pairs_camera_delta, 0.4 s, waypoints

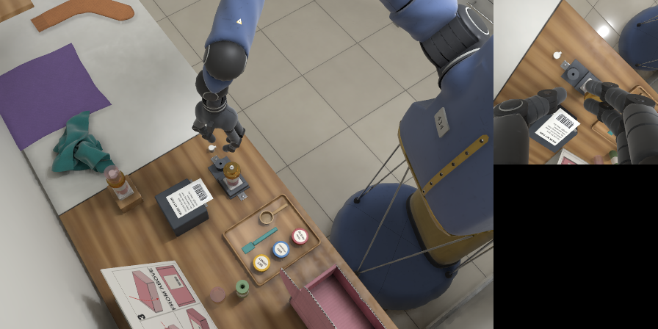R -75 -69 1282, 1 44 90, 95 28 -15, 26, tips 0 -25 176, 15 24 178, -15 23 178. Base. Camera 1301, -1 -44 -90

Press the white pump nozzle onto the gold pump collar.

position x=-20 y=-25 z=+25 rotation rx=-0.2 ry=-18.0 rz=-36.4 grip=+1 thumb thumb_x=+0 thumb_y=+0 thumb_z=+0 index index_x=+0 index_y=+0 index_z=+0 middle middle_x=+0 middle_y=+0 middle_z=+0 | base forward=+0 left=+0 turn_left=+0.0
